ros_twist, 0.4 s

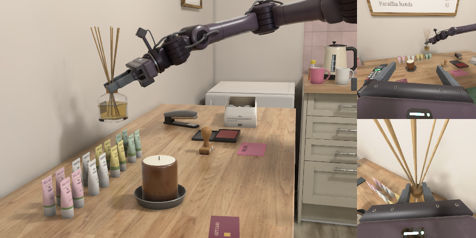R 685 -506 205, 89 -13 -43, -14 -99 0, 30. L 434 70 258, 57 -82 -8, -82 -56 -12, 110. Camera 1051 531 361, -47 -85 -22, -87 49 -2

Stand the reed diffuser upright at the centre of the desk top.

right_twist: {linear: {x: -0.078, y: 0.215, z: 0.001}, angular: {x: 0.00, y: -0.01, z: -0.06}}
right_gripper: {position: 0.014}
left_twist: {linear: {x: 0.000, y: 0.000, z: 0.000}, angular: {x: 0.00, y: 0.00, z: 0.00}}
left_gripper: {position: 0.110}
